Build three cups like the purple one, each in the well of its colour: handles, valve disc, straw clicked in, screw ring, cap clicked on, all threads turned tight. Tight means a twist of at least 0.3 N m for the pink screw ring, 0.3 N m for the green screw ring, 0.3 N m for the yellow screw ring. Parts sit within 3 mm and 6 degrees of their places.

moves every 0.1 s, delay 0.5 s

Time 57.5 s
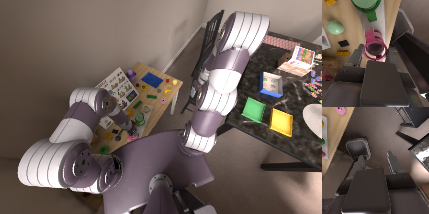C562 R560664355500600500594500533068e550547320 L451705304500600500579500439067e450580291

L499502501494500499500
L499502501494500499500
L499502499494500500500
L499502499496500500500
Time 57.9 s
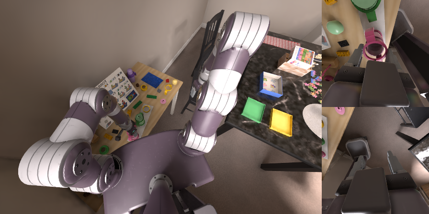C562 R560664355500600500594500533068e550547320 L450706305500600497579498439067e450580293

L500502499498500500500
L500502499
L499502499499500500500
L499501497
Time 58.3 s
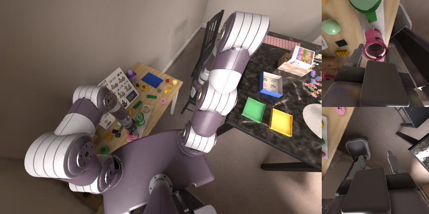C562 R560664355500600500594500533068e550547320 L450707305500599486579491439067e449583296

L499500496
L500500496501500500500
L500500496502500500500
L499500497503500500500
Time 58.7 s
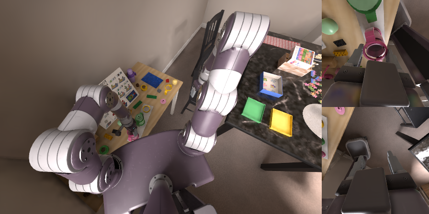C562 R560664355500600500594500533068e550547320 L450708305500599483579489439067e449584297

L499500498504500500500
L499500499504500500500
L500501499504500500500
L500501499504500500500
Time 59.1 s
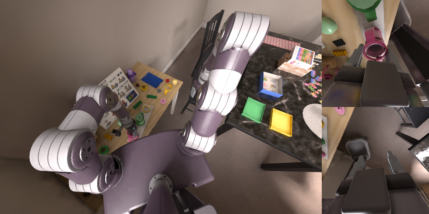C562 R560664355500600500594500533068e550547320 L450708304500599484579490439067e449584296

L500501500504500499500
L499501500504500499500
L499502499505500500500
L500502500505500500500
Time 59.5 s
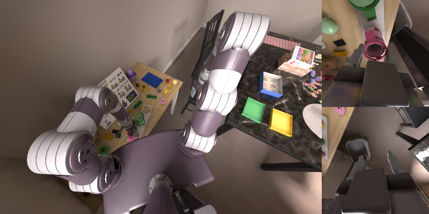C562 R560664355500600500594500533068e550547320 L450709304500599489579493439067e449584295

L500502500505500500500
L500503500
L500504499
L499504499
